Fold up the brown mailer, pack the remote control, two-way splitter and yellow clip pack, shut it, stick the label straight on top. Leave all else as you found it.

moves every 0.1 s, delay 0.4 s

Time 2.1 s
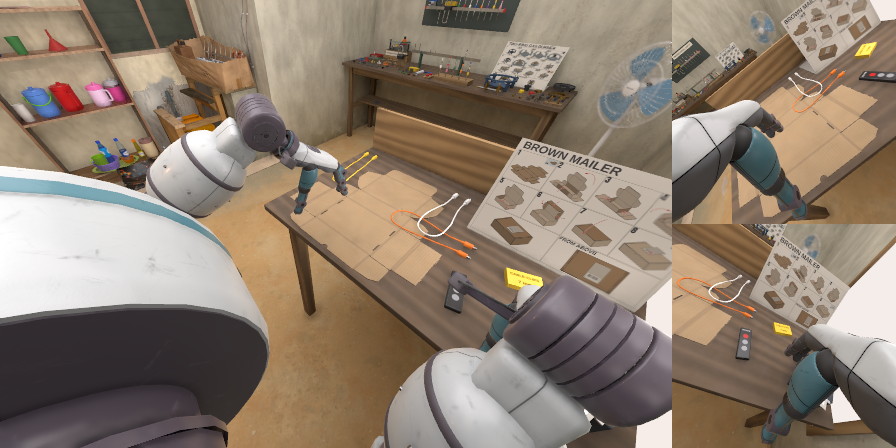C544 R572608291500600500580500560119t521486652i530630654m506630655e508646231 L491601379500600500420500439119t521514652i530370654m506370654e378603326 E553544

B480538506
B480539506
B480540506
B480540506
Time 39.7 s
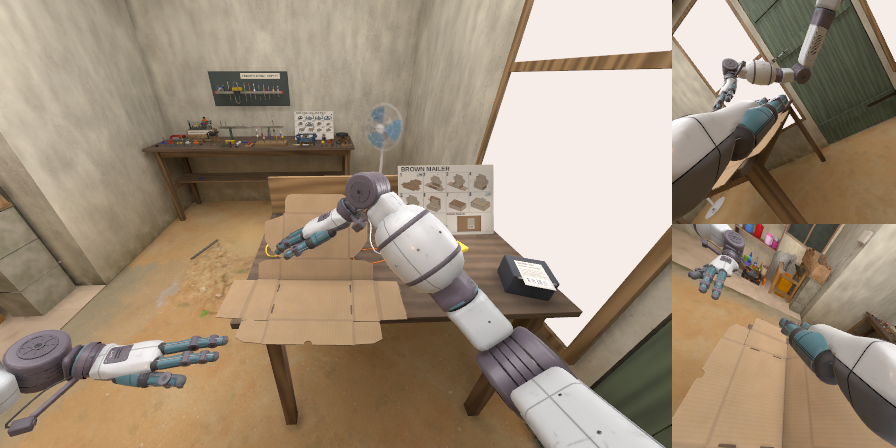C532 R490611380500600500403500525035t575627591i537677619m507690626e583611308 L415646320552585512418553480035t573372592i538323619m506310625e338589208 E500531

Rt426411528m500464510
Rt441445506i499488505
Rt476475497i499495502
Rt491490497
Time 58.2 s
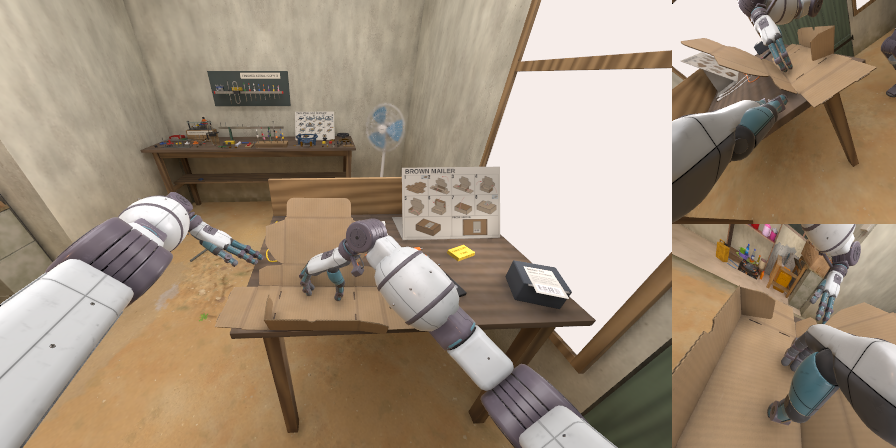C532 R491642381499600501404499527070t522512654i529603654m506604655e586624296 L399645416504600500400504501035t573372592i538323619m506311626e413564324 E500531

hold
Rt500500499
hold
hold
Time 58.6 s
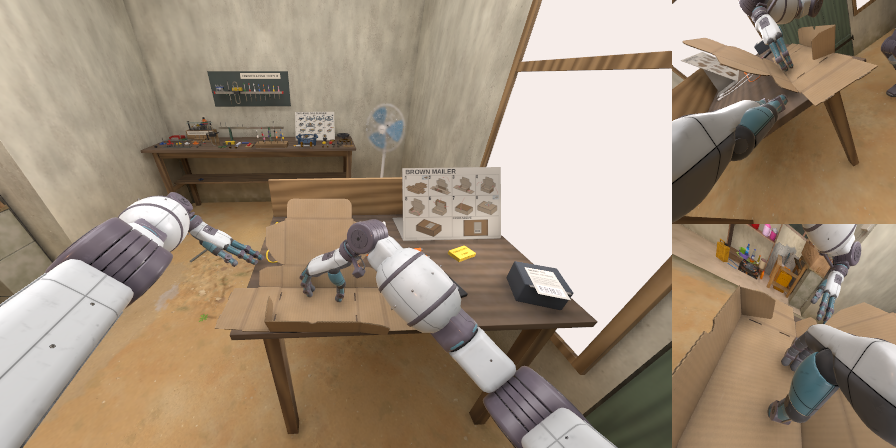C532 R491642381499600501404499526070t521513654i529603654m506604654e586624296 L399645416504600500400504501035t573372592i538323619m506311626e413564324 E500531

hold
R500500500
hold
L500501500
L501502500
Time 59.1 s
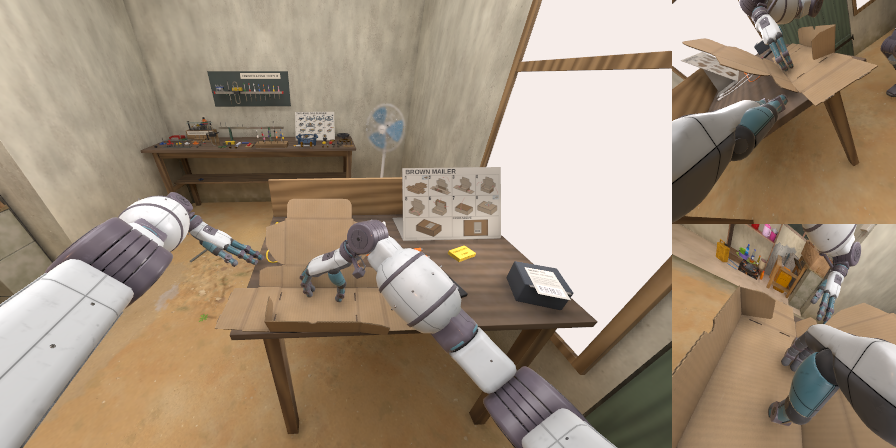C532 R491642380499600501404499526070t521513653i529603654m506603654e586624296 L399645416504600500400504501035t573372592i538323619m506311626e413564324 E500531

Rm500501500 L501503500e482517492
L501503500499500499500e472522485
L500505496e470524484
L499504495e474524484
L498496496e472522481
L497497493e475519482
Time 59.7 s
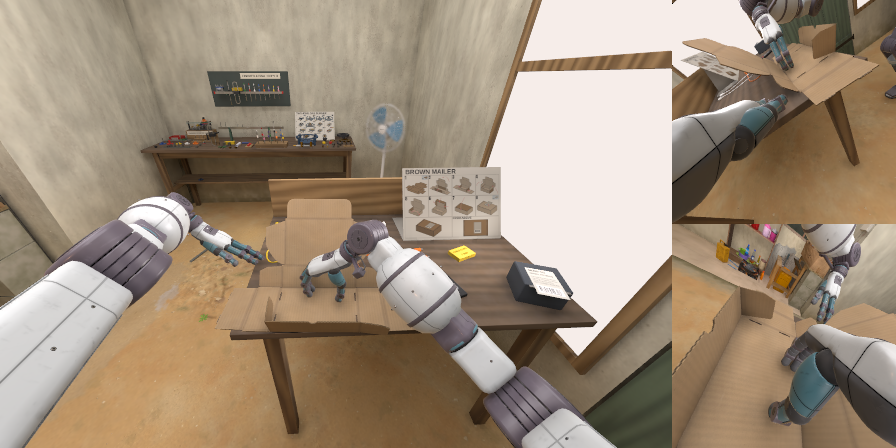C532 R491642381499600501404499527070t521513653i529603654m506603654e585624296 L399645417503600500400503501035t573372592i538323619m506311626e407569321 E500531

L499496492501500500500e479516484
L498496492e482513485
L499497494500500500500e488508489
L499500496
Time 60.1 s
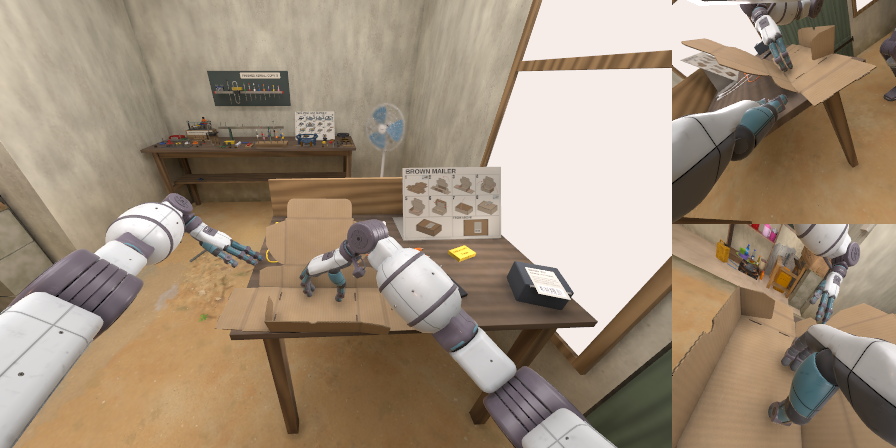C532 R491642380499600501404499526070t521513653i529603654m506604654e586624296 L399645414504600499400504501035t573372592i538323619m506311626e396577314 E500531

L501499499500500500500
hold
hold
hold
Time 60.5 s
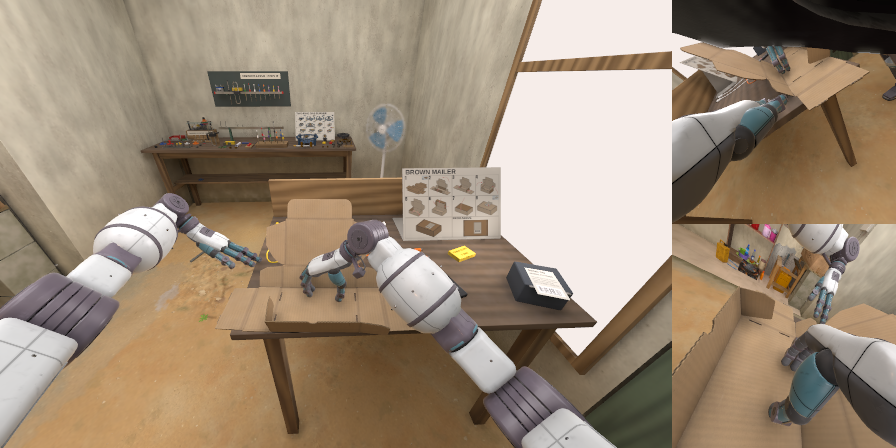C532 R491642381499600501404499526070t521513653i529603654m506604654e586624296 L399644412503600500400503500035t573372592i538323619m506311626e391582309 E500531

hold
L500500499
L499499498
Rm500499500 L499499498
L500499499
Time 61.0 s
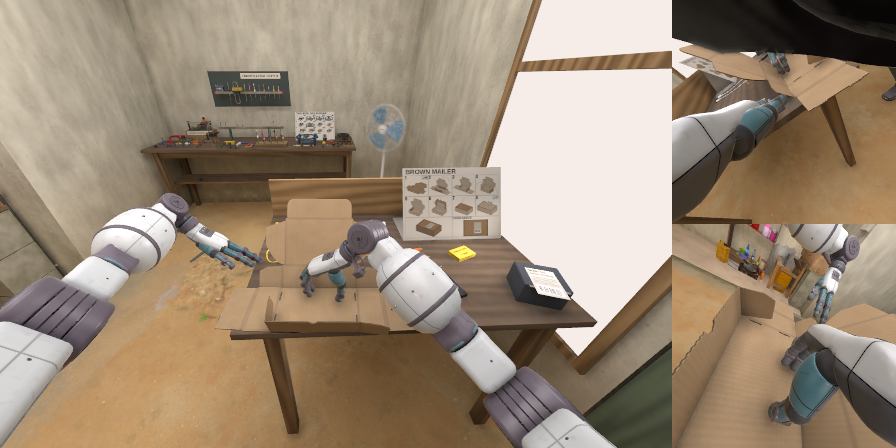C532 R491642380499600501404499526070t521513653i529603654m506604654e586624296 L399644411503600500400503500035t573372592i538323619m506311626e390582309 E500531

hold
hold
R500503500 L512509499
R500507500 L524517498
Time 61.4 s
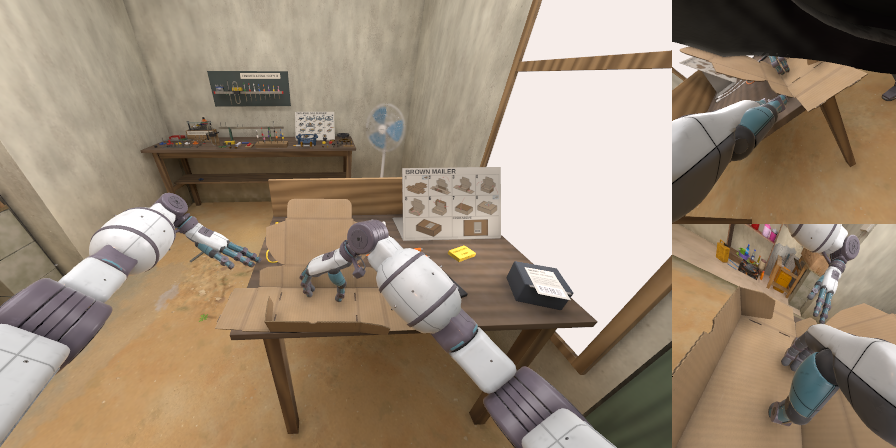C532 R491642381499600501404499526070t521513653i529603654m506603654e586624296 L398643411503600500400503500035t573372592i538323619m506311626e389582308 E500531

R500510500m500501500 L531518496
R501512500t501500501 L529510494
R501513500i501500501 L521503486500501497500
Rm500501501 L511497479500502495500
